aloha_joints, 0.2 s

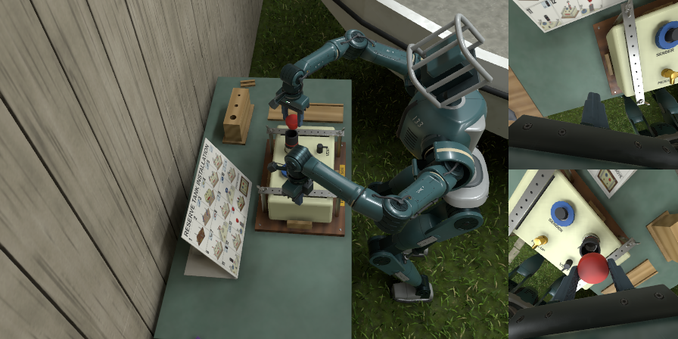R joints 113 6 -99 58 -67 97 -8, 535 -18 297, 0 0 -100, 87 -50 0, 52. L joints 120 53 -106 84 -73 100 0, 491 331 291, -1 0 -100, -51 -86 0, 0. Torso joints 307. Base. Camera 423 1245 1593, 13 -61 -78, -99 -12 -8
[2.101, 0.918, -1.852, 1.468, -1.268, 1.754, -0.008, 0.00, 1.975, 0.096, -1.727, 1.006, -1.171, 1.695, -0.143, 0.47, 0.307, 0.000, 0.000, 0.000]

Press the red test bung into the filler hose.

[2.102, 0.918, -1.852, 1.468, -1.267, 1.753, -0.008, 0.00, 1.967, 0.056, -1.725, 0.962, -1.175, 1.692, -0.146, 0.38, 0.307, 0.000, 0.000, 0.000]
